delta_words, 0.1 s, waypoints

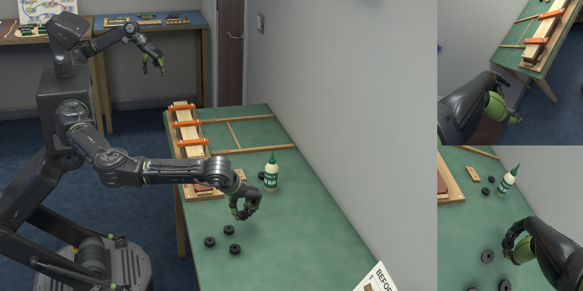R 68 849 1118, 1 100 -1, 77 0 64, 23, tips 15 28 124, 23 66 125, 6 66 125, -10 43 56, -22 41 51. L -300 765 2078, 1 100 0, -94 1 34, 49, tips 15 -3 125, 15 -90 126, 6 -44 74, -10 -40 66, -21 -39 60. Base. Camera 916, 0 48 87, 100 0 0

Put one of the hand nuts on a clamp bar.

R down 1 near 1 cw 1 close 15t502525491i499489496m500487495r500500500l500500501 L up 1 near 1 tipaway 0 open 1t500500500i500499500m500500499r500500500l500500500 B501533488
